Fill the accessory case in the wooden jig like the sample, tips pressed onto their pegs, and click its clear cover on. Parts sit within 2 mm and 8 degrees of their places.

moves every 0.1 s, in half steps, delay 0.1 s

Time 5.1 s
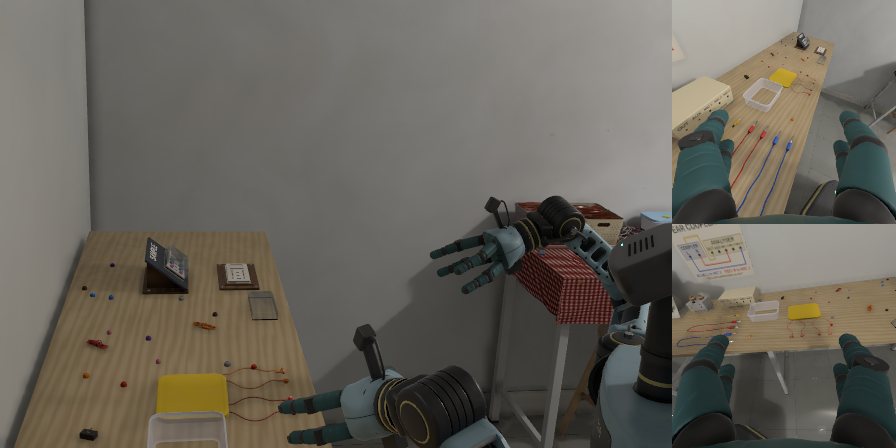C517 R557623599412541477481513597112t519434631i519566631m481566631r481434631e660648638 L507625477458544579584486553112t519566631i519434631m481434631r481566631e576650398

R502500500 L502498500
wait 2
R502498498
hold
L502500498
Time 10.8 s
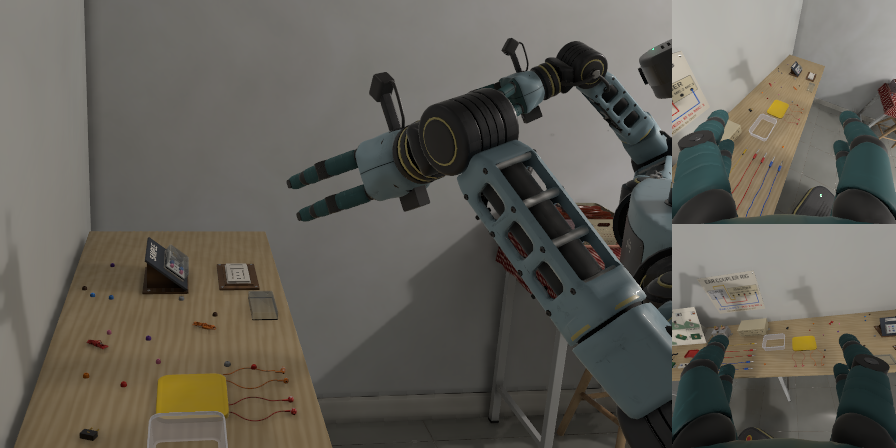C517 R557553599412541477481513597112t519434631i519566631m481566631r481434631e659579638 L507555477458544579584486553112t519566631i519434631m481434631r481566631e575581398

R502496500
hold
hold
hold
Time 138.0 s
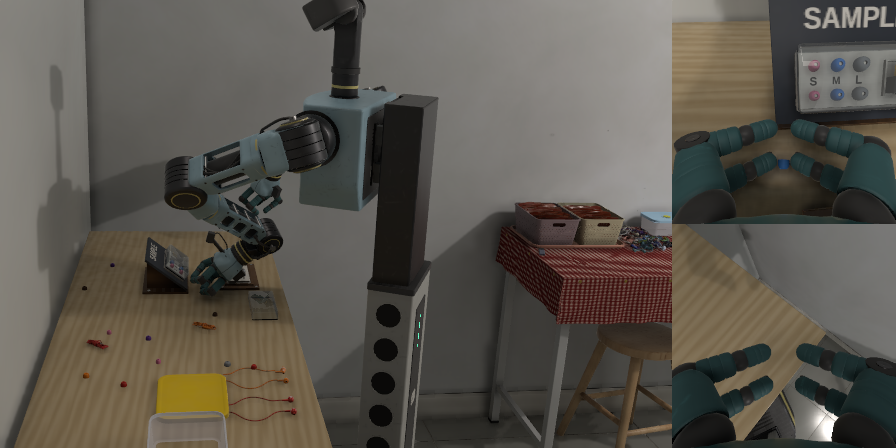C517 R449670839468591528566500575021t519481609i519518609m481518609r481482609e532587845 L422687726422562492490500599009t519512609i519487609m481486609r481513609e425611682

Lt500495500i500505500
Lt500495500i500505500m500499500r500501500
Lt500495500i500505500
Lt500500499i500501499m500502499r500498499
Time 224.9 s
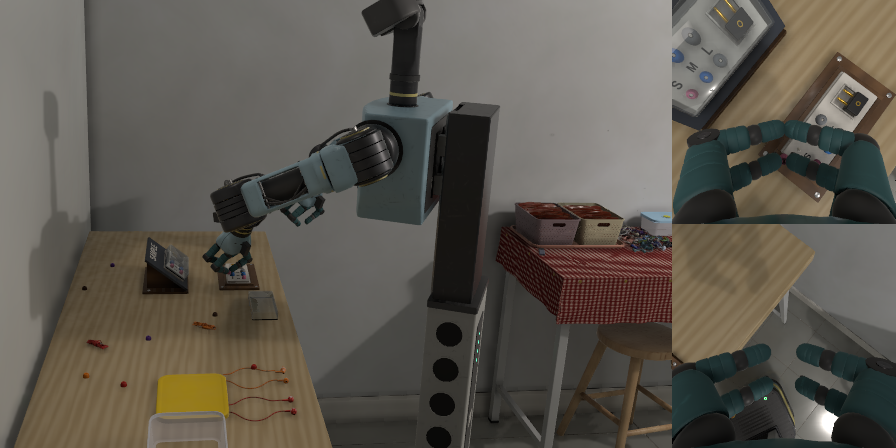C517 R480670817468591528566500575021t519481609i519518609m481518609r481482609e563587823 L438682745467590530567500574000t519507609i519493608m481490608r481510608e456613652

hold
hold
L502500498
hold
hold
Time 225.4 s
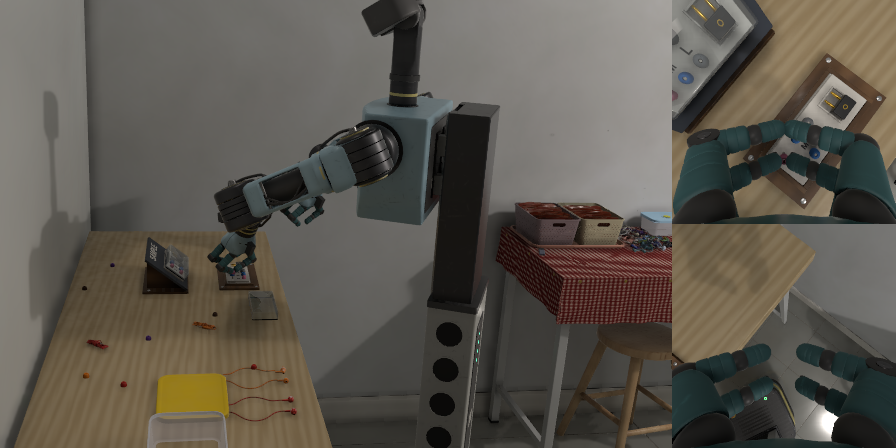C517 R480670817468591528566500575021t519481609i519518609m481518609r481482609e563587823 L440683747467589530567500574000t519507609i519493608m481490608r481510608e458614656

hold
hold
L501498496
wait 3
L498504498
L498508500
L498510500
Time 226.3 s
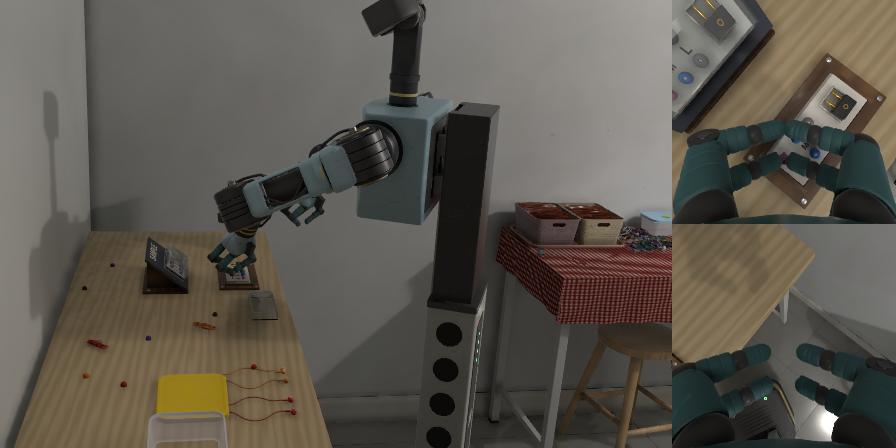C517 R480670817468591528566500575021t519481609i519518609m481518609r481482609e563587823 L440683747467589530567500574000t519507609i519493608m481490608r481510608e458614656

L500510500
L500510498
L500512498
L500514498
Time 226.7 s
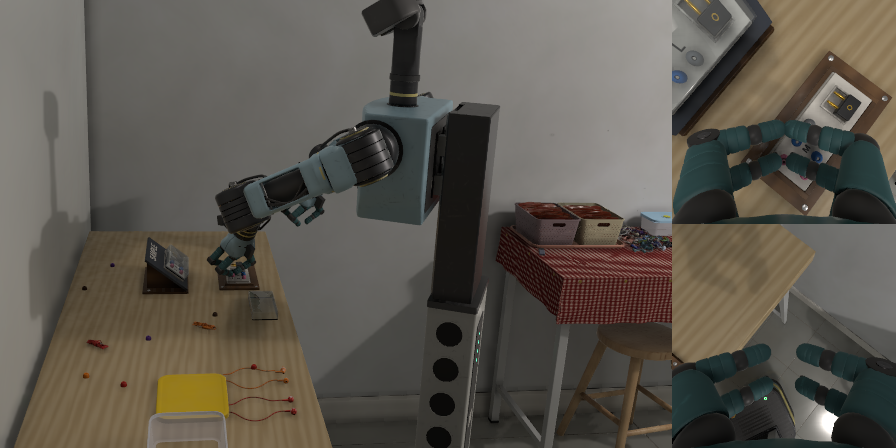C517 R480670817468591528566500575021t519481609i519518609m481518609r481482609e563587823 L439685748467589530567500574000t519507609i519493608m481490608r481510608e458615657

L500516498
L500514498
hold
hold
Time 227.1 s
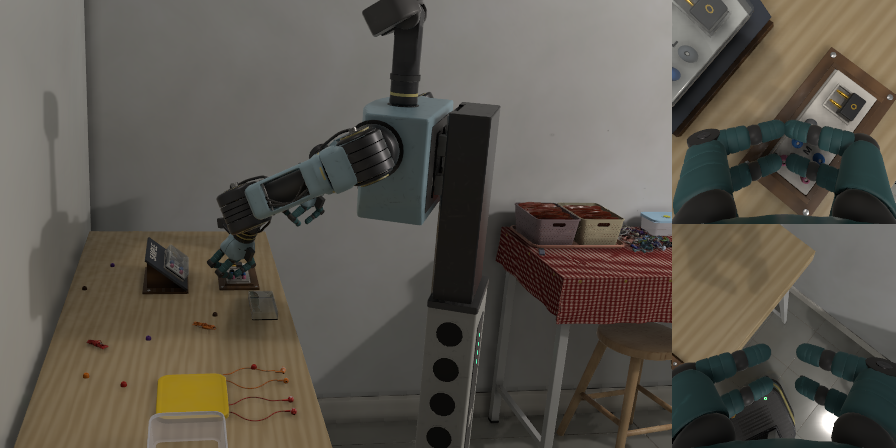C517 R480670817468591528566500575021t519481609i519518609m481518609r481482609e563587823 L439686748467590530567500574000t519507609i519493608m481491607r481509607e459616657

hold
L500500498t500502503i500499503m500499504r500501504
L500494498t500514514i500486514m500487515r500513515
L498486498t500529520i500470521m500472522r500528522
L499478496t500531517i500467518m500469521r500531521
L502470490498502500500m500467515r500533515
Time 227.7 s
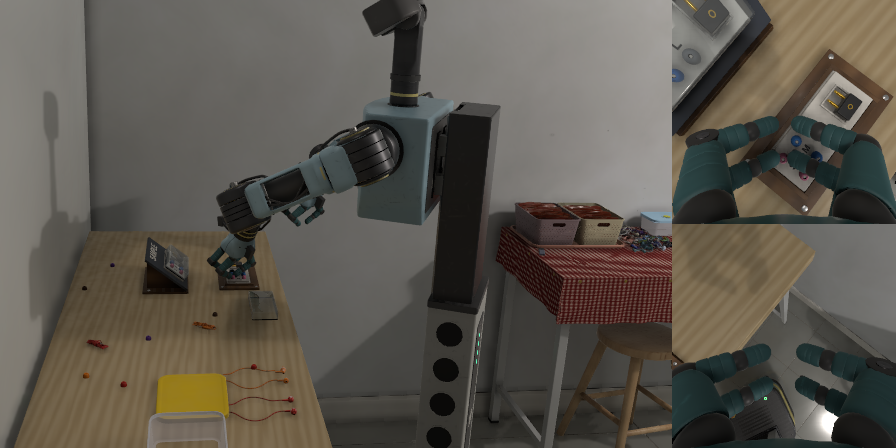C517 R480670817468591528566500575021t519481609i519518609m481518609r481482609e563587823 L440684748467590530567500574021t519520622i519483620m481486616r481514616e458615657

L508462483497508497500t500513503i500484504r500534510
L525464458493520494500m500491502r500535504
L548470431488532489500r500531500
L567486398483546486500r500525497
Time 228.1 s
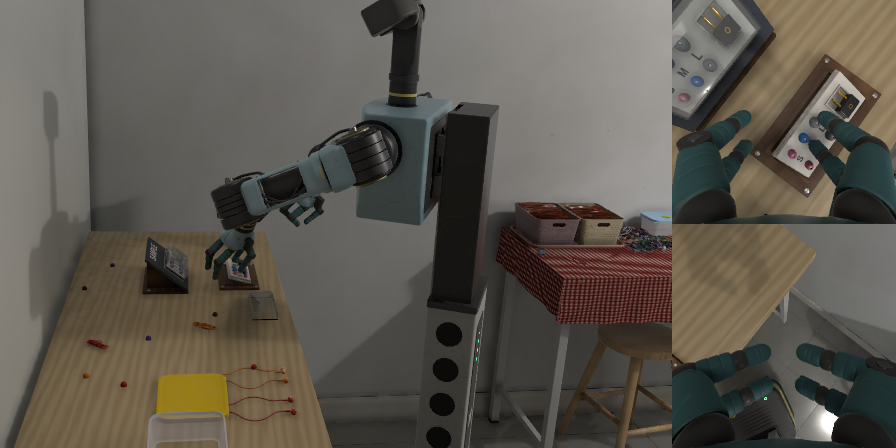C517 R480670817468591527566500575021t519481609i519518609m481518609r481482609e563587823 L440679745470591530570500571070t519543631i519457631m481455631r481541632e456612654

L576496377477554485500m500501500r500510498
L578502367473560484500r500490500
L578504367470560485500r500484501
L572504376472556488500r500486501
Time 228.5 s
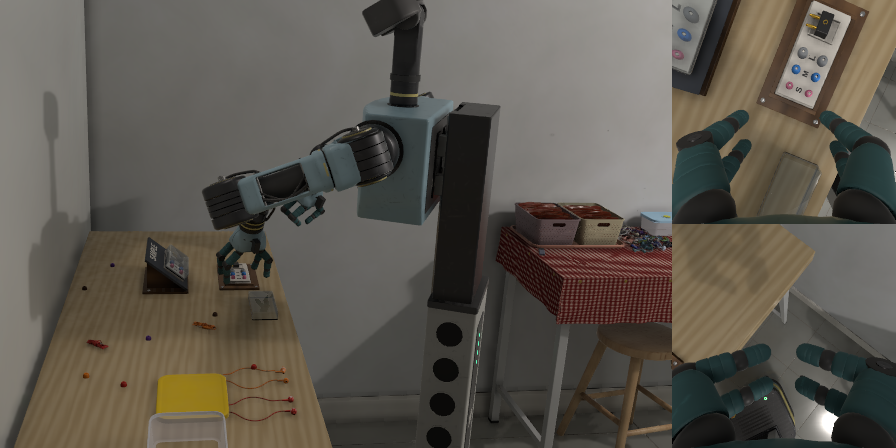C517 R480670817468591528566500575021t519481609i519518609m481518609r481482609e564587823 L452677727485595526587501549074t519545631i519455631m481455631r481559631e453608639

L567504390473550490500r500492500
L549502416479536493500
L532502446487522495500
L516500473493512496500
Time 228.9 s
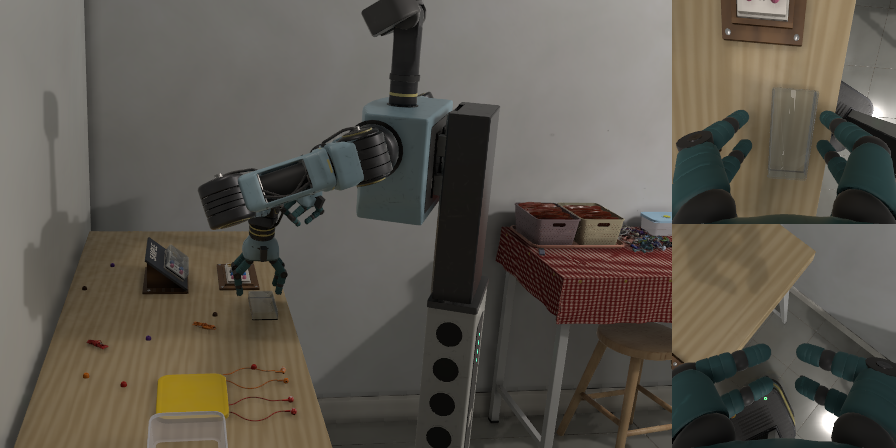C517 R480670817468591528566500575021t519481609i519518609m481518609r481482609e564587823 L463678709496599515598501522074t519545631i519455631m481455631r481546631e454604627

hold
hold
hold
hold
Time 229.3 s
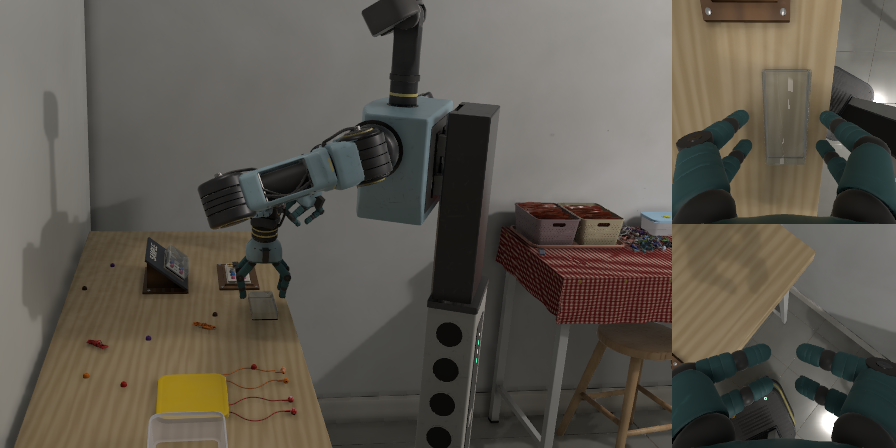C517 R480670817468591528566500575021t519481609i519518609m481518609r481482609e563587823 L465678706498599512599500517074t519545631i519455631m481455631r481545631e454604626

Lt500503501i500496501m500497501r500503501
Lt500510501i500490501m500490501r500510501
Lt500516501i500483501m500483501r500516501
Lt500517499i500483499m500482499r500517499
Lt500512499i500487499r500512499
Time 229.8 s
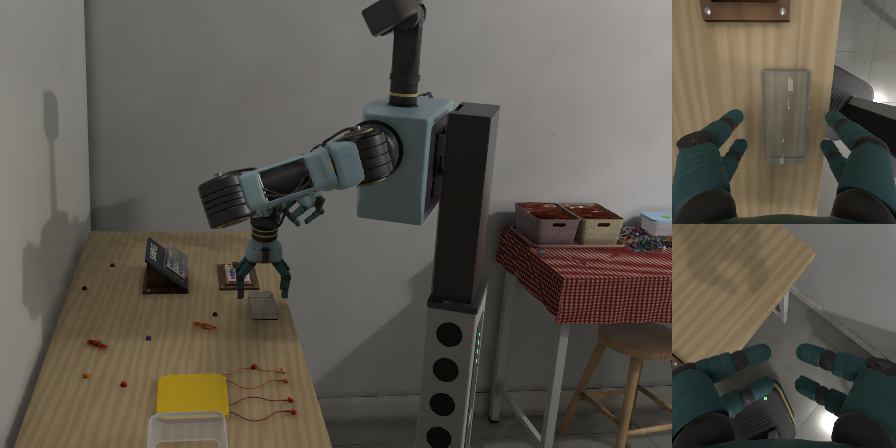C517 R480670817468591528566500575021t519481609i519518609m481518609r481482609e563587823 L465678706498599512599500517092t519554632i519447632m481446632r481554632e454604626

Lr500507499
hold
hold
L501496504t500494500i500506500m500506500r500494500
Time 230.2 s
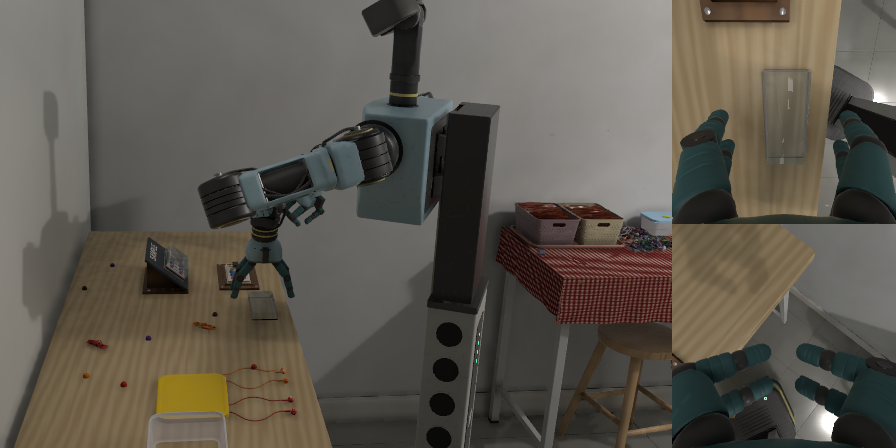C517 R480670817468591528566500575021t519481609i519518609m481518609r481482609e563587823 L465678706498599512599500517112t519566631i519434631m481434631r481566631e454604626

L501492515502500500500t500488500i500512500m500512500r500488500
L499488533504500501500t500488500m500512500
L498488549508500502500t500489500i500510500m500511500r500489500
L496488567510500502500t500489500i500510500m500511500r500489500
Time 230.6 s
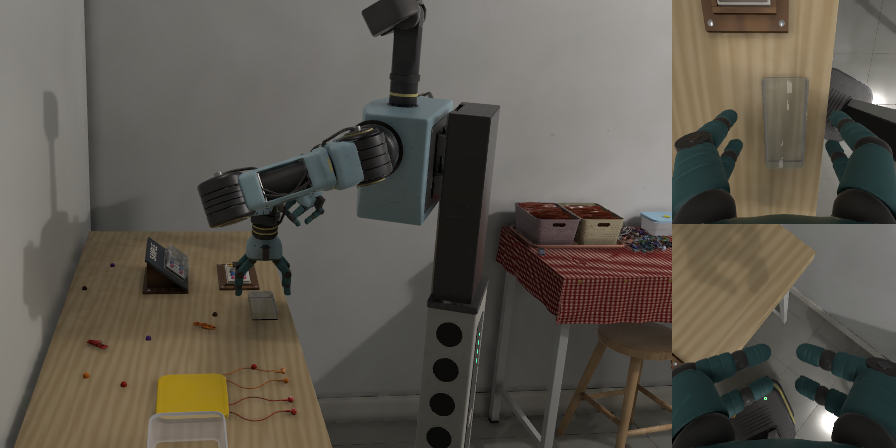C517 R480670817468591528566500575021t519481609i519518609m481518609r481482609e563587823 L465677709498599513599500517094t519554631i519444632m481445631r481556631e453604628

L494490583512500503500t500496500i500510500m500504500r500491500
L492490594514500503500t500496500i500503500m500504500r500496500
L492492605516500503500t500498500i500503500m500503500r500497500
L493492609516500503500t500498500
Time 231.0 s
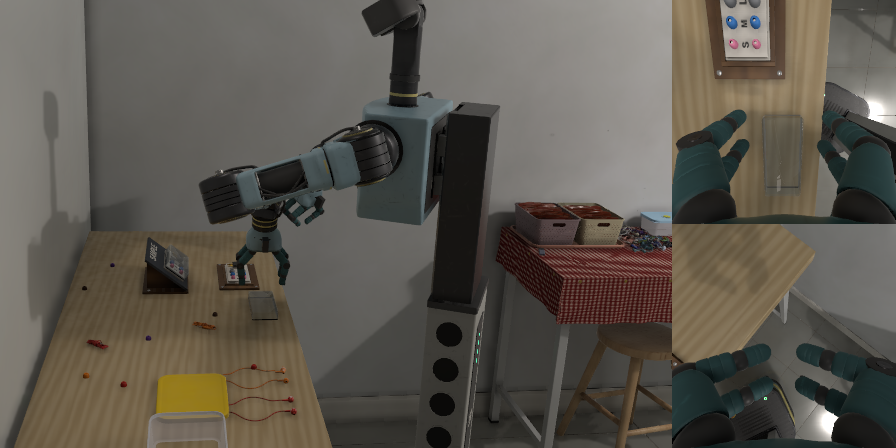C517 R480670817468591528566500575021t519481609i519518609m481518609r481482609e563587823 L464675723497598519599500517079t519547631i519452632m481452631r481547631e452605637

L493496609516500503500t500495500i500508500m500508500r500492500
L494498605516500503500t500499500i500501500m500501500r500499500
L493500597516500503500t500495500i500506500m500507500r500493500
L494500585514500503500t500501500i500498500m500498500r500502500
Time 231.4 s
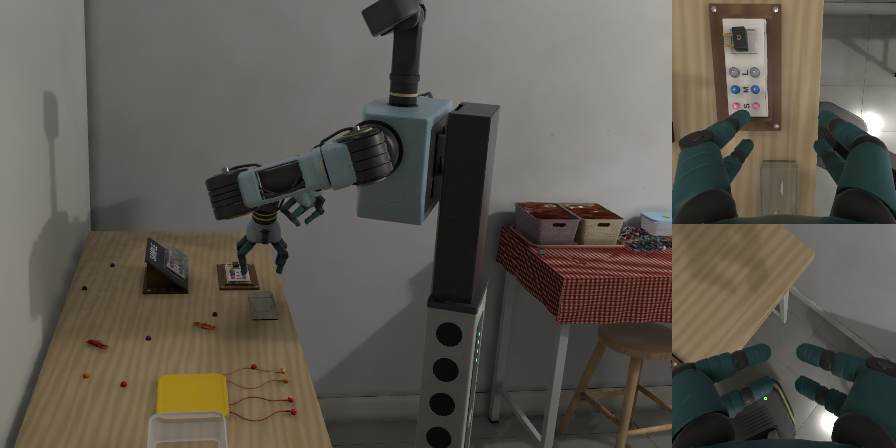C517 R480670817468591528566500575021t519481609i519518609m481518609r481482609e563587823 L462675742496596526599500517071t519544631i519456632m481457631r481543632e453607651

L495502571512498503500
L497502551510498502500t500503500
L499504534508500502500
hold
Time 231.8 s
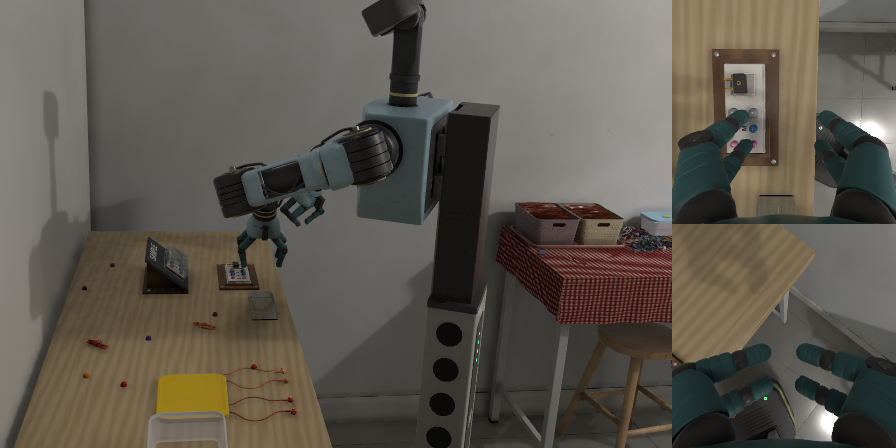C517 R480670817468591528566500575021t519481609i519518609m481518609r481482609e563587823 L461675754494595532598500517073t519545631i519455632m481456632r481544632e456609661

hold
L500500500
hold
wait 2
L500508498
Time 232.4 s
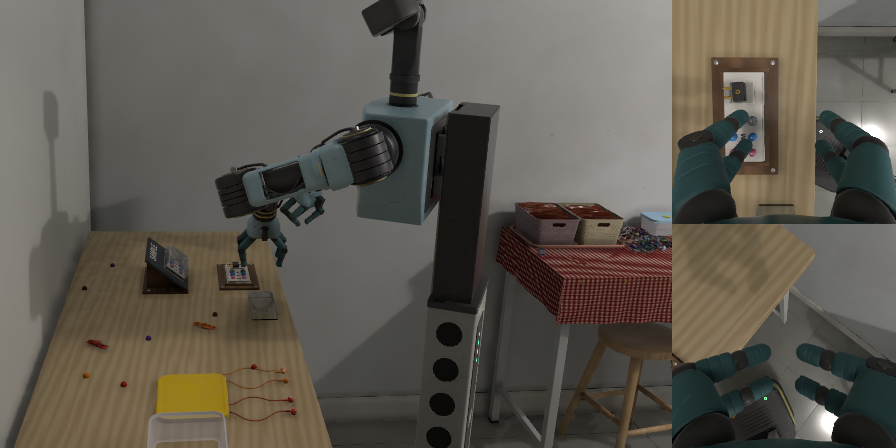C517 R480670817468591528566500575021t519481609i519518609m481518609r481482609e563587823 L461676755494594533599500517074t519545631i519455632m481455632r481544632e457609662

L500516498
L500520498
L500516498
L500512498
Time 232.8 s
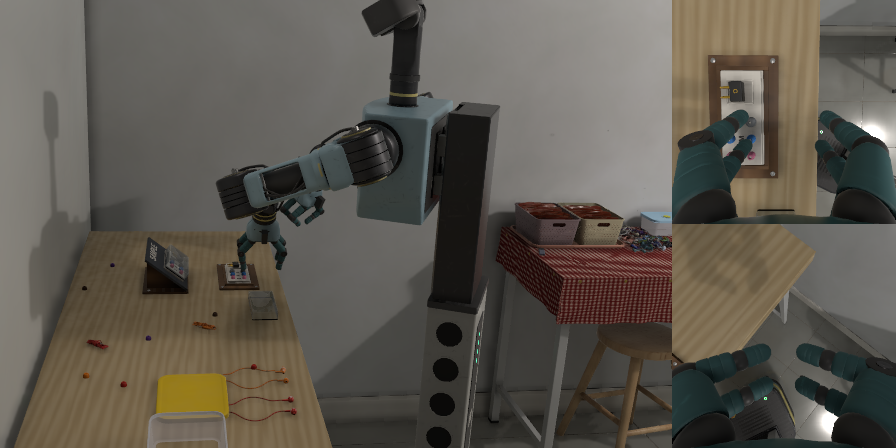C517 R480670817468591528566500575021t519481609i519518609m481518609r481482609e563587823 L460678756494594533599500517074t519545631i519455632m481455632r481544632e457610662

L502508498
L502506498
L503506497
hold
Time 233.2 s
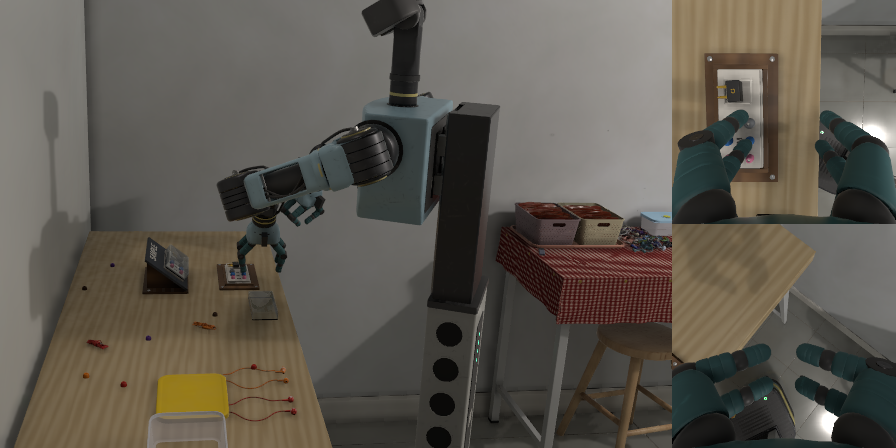C517 R480670817468591528566500575021t519481609i519518609m481518609r481482609e563587823 L460680756494594533599500517074t519545631i519455632m481455631r481544632e458611663

hold
hold
hold
Li500500499m500500499
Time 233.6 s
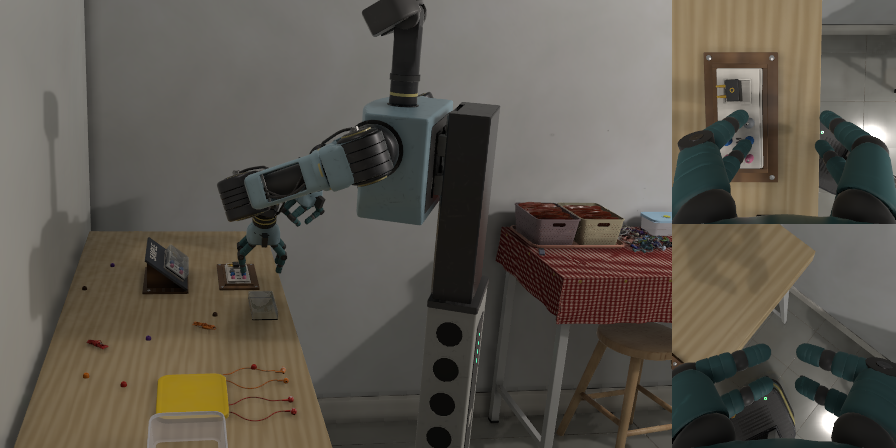C517 R480670817468591528566500575021t519481609i519518609m481518609r481482609e563587823 L460680756494594533599501517074t519545631i519455632m481455631r481544632e458611663

hold
hold
L500502498
hold
L500502498m500501501
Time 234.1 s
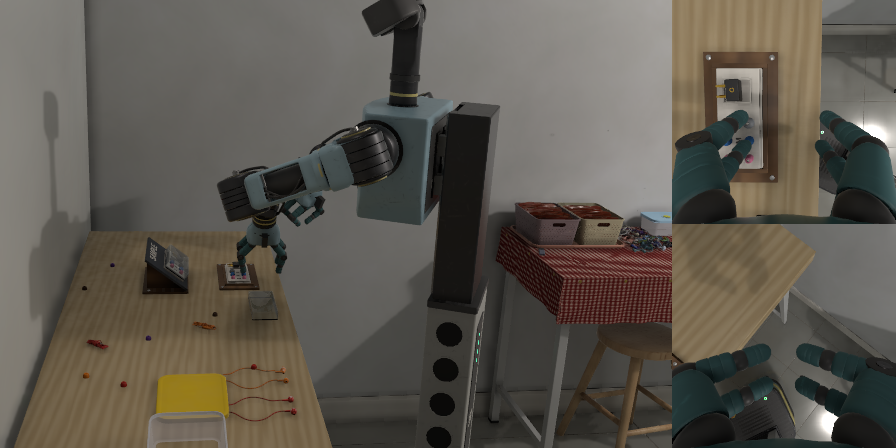C517 R480670817468591528566500575021t519481609i519518609m481518609r481482609e563587823 L460680756494594533599500517074t519545631i519455631m481455630r481544632e458611663

L502504498
hold
hold
hold
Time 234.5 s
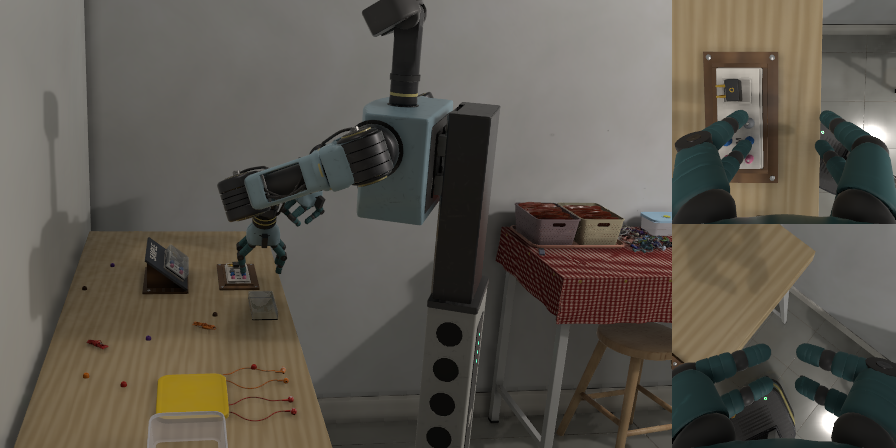C517 R480670817468591528566500575021t519481609i519518609m481518609r481482609e563587823 L460681756494594533599501517074t519545631i519455631m481455631r481544632e458611663

Lm500501501
L502506500
hold
L504508501
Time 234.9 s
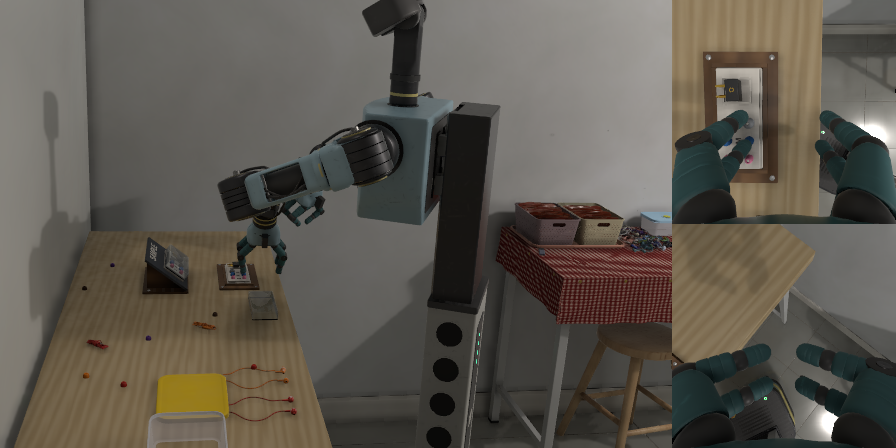C517 R480670817468591528566500575021t519481609i519518609m481518609r481482609e563587823 L460681756493594533599501517074t519545631i519455631m481455631r481544632e458611663

L504510501
hold
L502510500
Lm500503501
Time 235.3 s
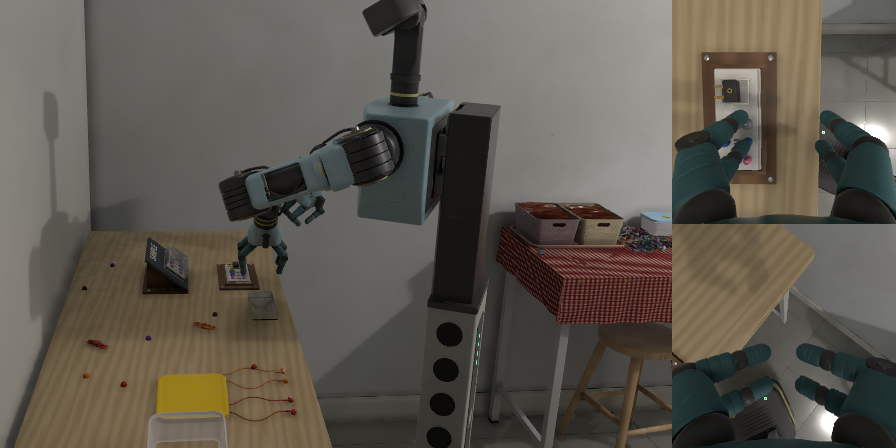C517 R480670817468591528566500575021t519481609i519518609m481518609r481482609e563587823 L461681756493594533599502517074t519545631i519455631m481453631r481544632e458611664

Lm500504501
hold
Lm500505502
hold
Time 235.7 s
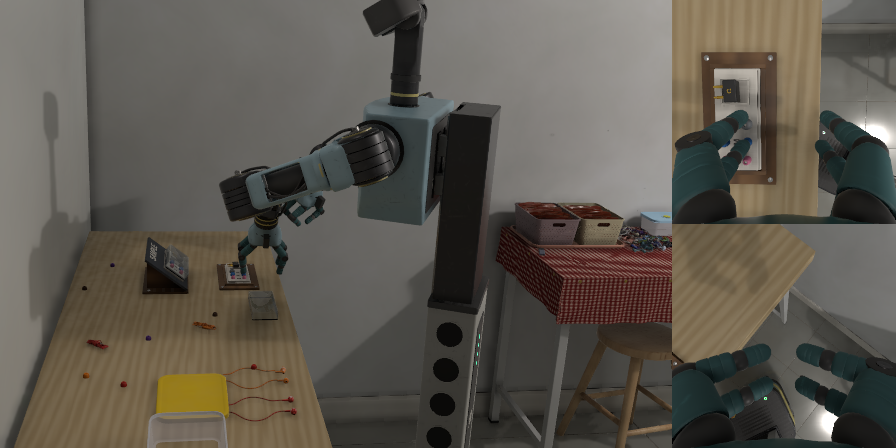C517 R480670817468591528566500575021t519481609i519518609m481518609r481482609e563587823 L461681756492594533599502517074t519545631i519455631m481453631r481544632e458611664

L500504498m500506502
L498500498
L497494495
L497488495m500506501
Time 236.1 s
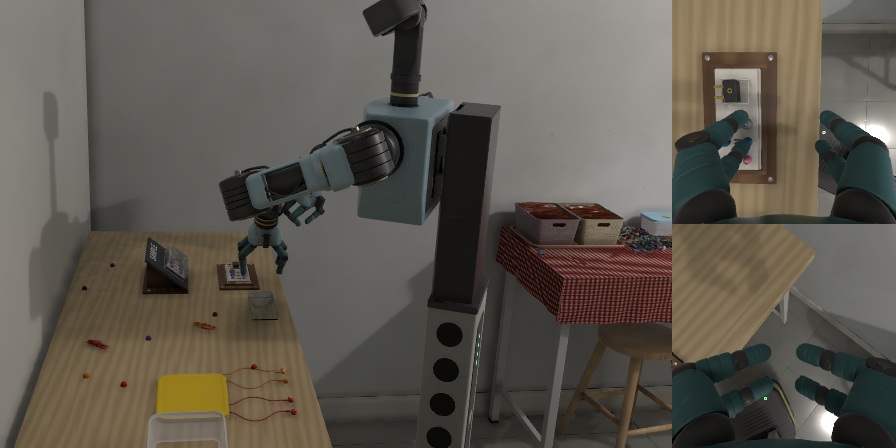C517 R480670817468591528566500575021t519481609i519518609m481518609r481482609e563587823 L461681756492594533599502517074t519545631i519455631m481454631r481544632e458611664

L497482497
L495476503
L484478515m500499499
L468484534m500497499
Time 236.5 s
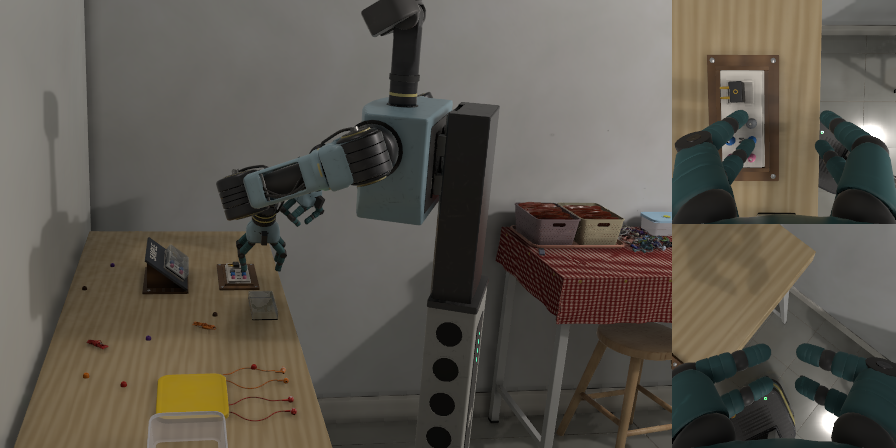C517 R480670817468591528566500575021t519481609i519518609m481518609r481482609e564587823 L460679756494594533599500517074t519545631i519455631m481459632r481544632e457610663

L454490551m500496499
L448496562
L455504558
L468508544
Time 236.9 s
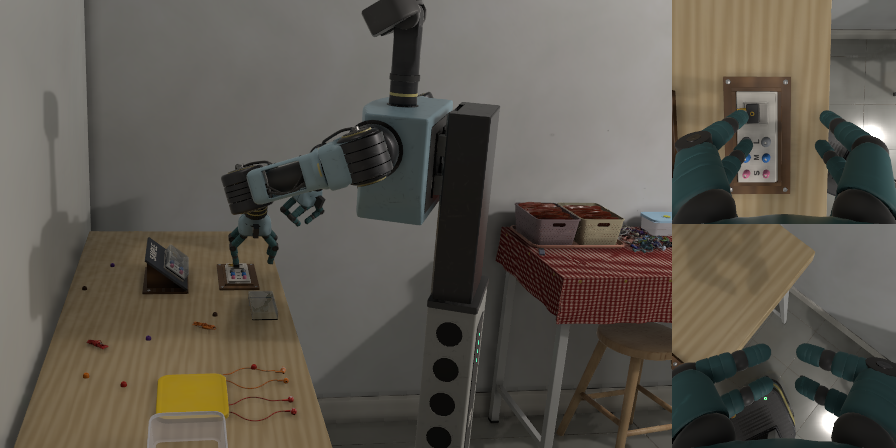C517 R480670817468591528566500575021t519481609i519518609m481518609r481482609e563587823 L453677763495594533599500517074t519545631i519455631m481456631r481544632e460609670

L484514527
L493516513
L501514504
L508510500
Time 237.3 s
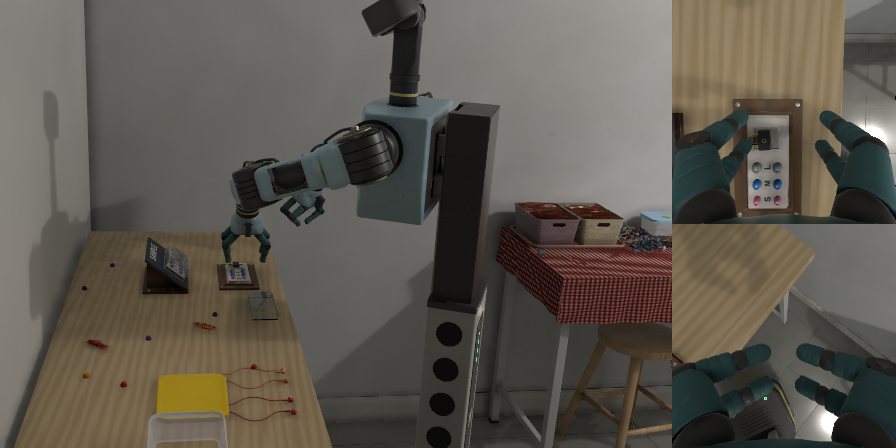C517 R480670817468591528566500575021t519481609i519518609m481518609r481482609e563587823 L449679770495594533599500517074t519545631i519455631m481455631r481544632e464609677

L511504498
L513502499
L513498499
L513498499
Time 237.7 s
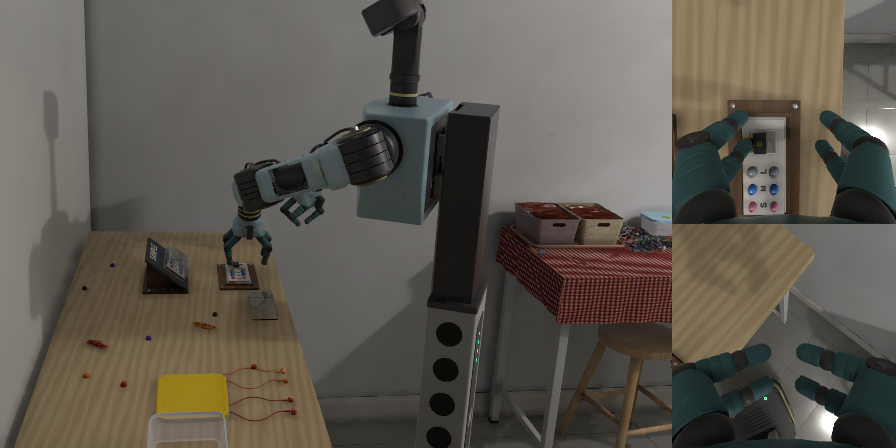C517 R480670817468591528566500575021t519481609i519518609m481518609r481482609e563587823 L450680770494594533599500517074t519545631i519455631m481455631r481544632e465610678

L513498499
L511498498
hold
L504498499
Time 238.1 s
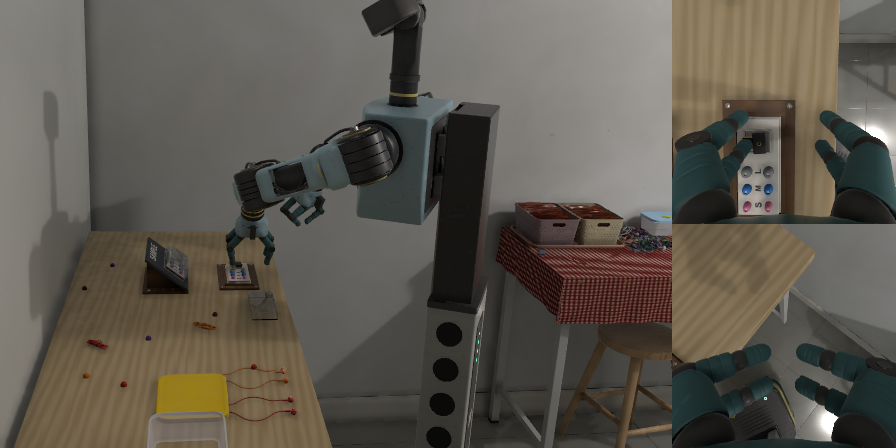C517 R480670817468591528566500575021t519481609i519518609m481518609r481482609e563587823 L452680770494594533599500517074t519545631i519455631m481455631r481544632e465610678

hold
hold
hold
L503500497
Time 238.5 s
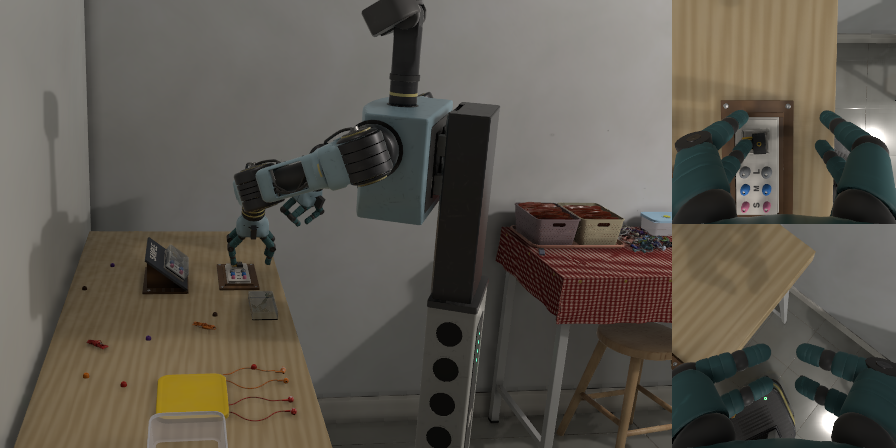C517 R480670817468591528566500575021t519481609i519518609m481518609r481482609e563587823 L452680770494594533599500517074t519545631i519455631m481455631r481544632e465610678

L505500497
hold
hold
hold
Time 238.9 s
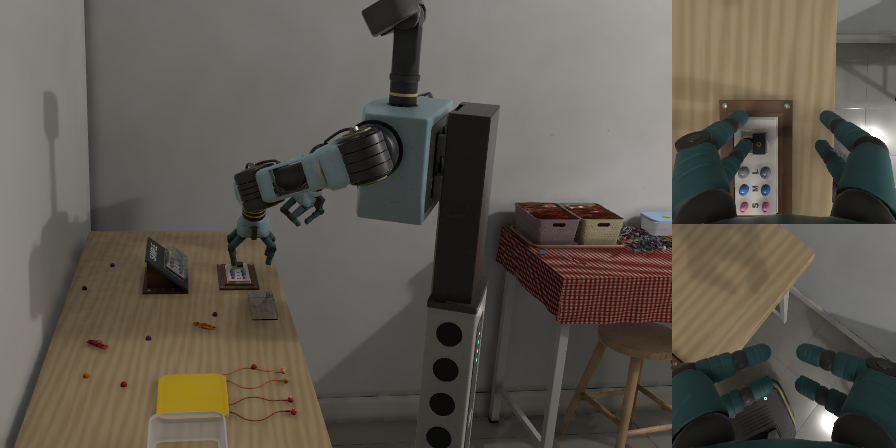C517 R480670817468591528566500575021t519481609i519518609m481518609r481482609e563587823 L453680770494594533599500517074t519545631i519455631m481455631r481544632e465610678

L500496498
L498492498
L497484497
L497478495
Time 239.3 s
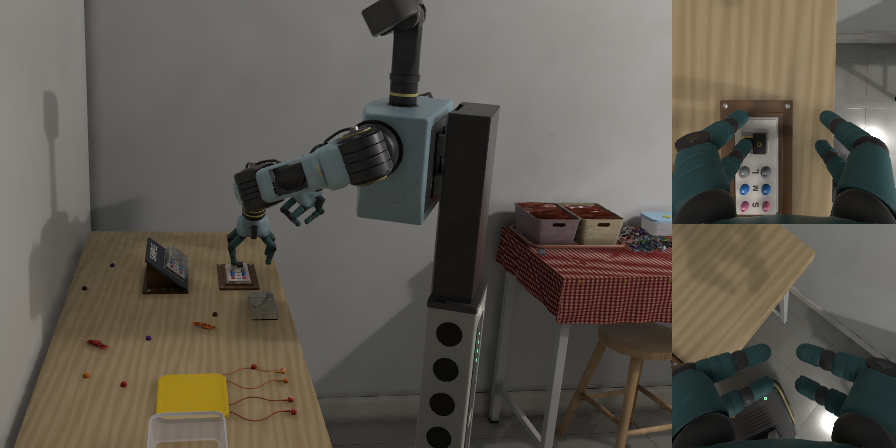C517 R480670817468591528566500575021t519481609i519518609m481518609r481482609e563587823 L452680770494594533599500517074t519545631i519455631m481455631r481544632e465610678

L501480488
L506488475498500500500
L512494443494500499500
L518496410490500498500
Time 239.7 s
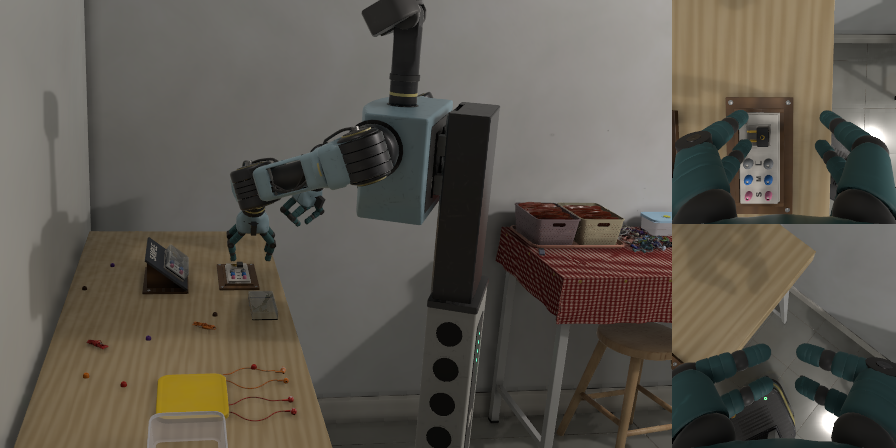C517 R480670817468591528566500575021t519481609i519518609m481518609r481482609e563587823 L453677768494594533599500517074t519545631i519455631m481455631r481544632e463609676

L525496376488500497500
L528498353484500497500
L530502343484500497500
L531502339482500496500
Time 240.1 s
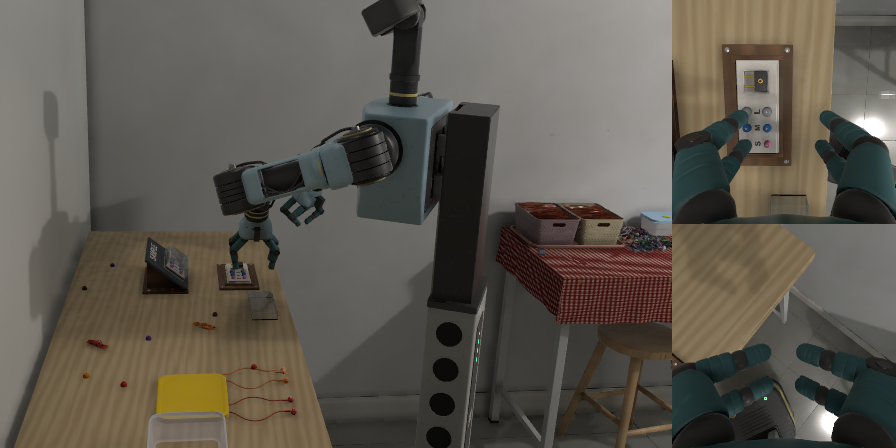C517 R480670817468591528566500575021t519481609i519518609m481518609r481482609e563587823 L457677749495596527599501517074t519545631i519455631m481455631r481544632e456608661

L533504339482500496500
L532504341480500496500
L530506351482500496500
L527506367484500497500
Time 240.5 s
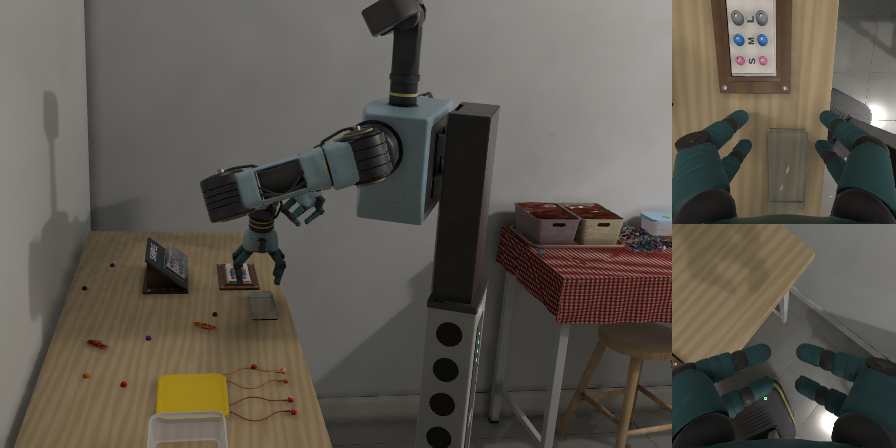C517 R480670817468591527566500575021t519481609i519518609m481518609r481482609e564587823 L462677722496598519599501517074t519545631i519455631m481455631r481544632e452606641

L522506400489500496500
L514504436491500496500
L507502467
L503500486496500499500
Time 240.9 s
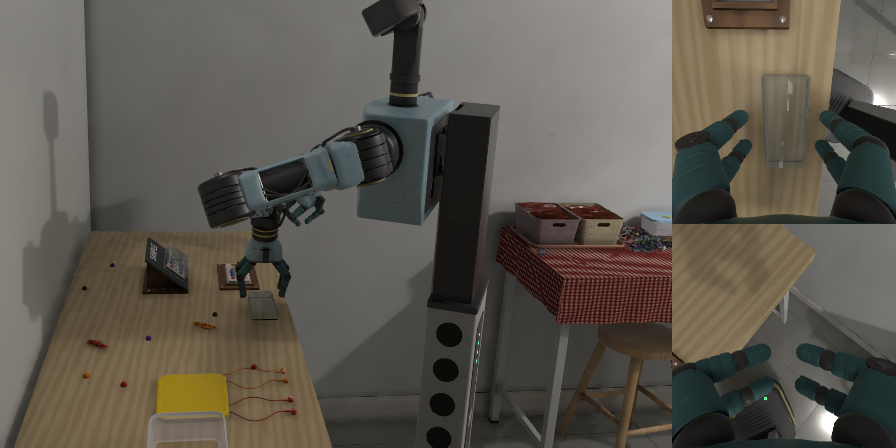C517 R480670817468591528566500575021t519481609i519518609m481518609r481482609e564587823 L465678707498599513599500517074t519545631i519455631m481455631r481544632e454604627

hold
hold
hold
L502506498
L504514501
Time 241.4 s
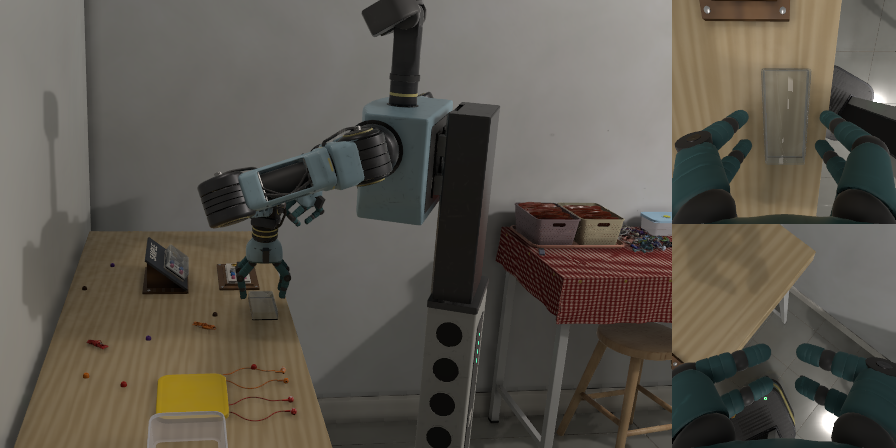C517 R480670817468591528566500575021t519481609i519518609m481518609r481482609e563587823 L466678706498599512599500517074t519545631i519455631m481455631r481544632e454603626

L506522501
L504528501
L504530501
L502530498
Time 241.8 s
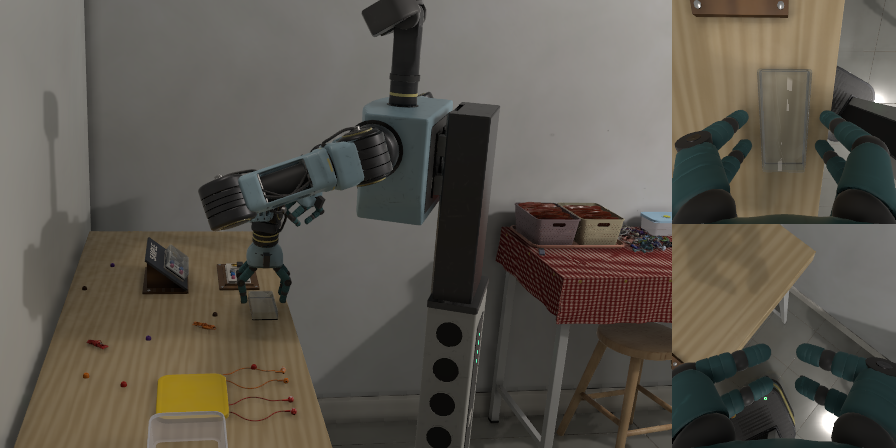C517 R480670817468591528566500575021t519481609i519518609m481518609r481482609e563587823 L466682706498599512599500517074t519545631i519455631m481455631r481544632e454605627

L502524498
L500516498
hold
hold
